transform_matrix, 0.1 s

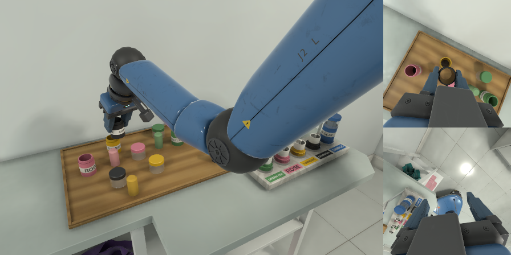R 637 -213 205, 0 0 -100, -17 -99 0, 94. L 502 656 119, 32 36 -88, 74 -67 0, 40. Base. Camera -103 397 475, 86 6 -51, 8 -100 1
right matrix: 0.985 -0.170 0.001 0.637 -0.170 -0.985 0.000 -0.213 0.001 0.000 -1.000 0.205; gripper: 0.094
left matrix: 0.587 0.743 0.322 0.502 0.649 -0.670 0.361 0.656 0.484 -0.003 -0.875 0.119; gripper: 0.040
base: 0.000 0.000 0.000

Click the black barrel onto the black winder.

right matrix: 0.985 -0.170 0.002 0.637 -0.170 -0.985 0.000 -0.213 0.002 0.000 -1.000 0.205
left matrix: 0.643 0.680 0.351 0.509 0.597 -0.733 0.325 0.599 0.479 0.000 -0.878 0.120; gripper: 0.035
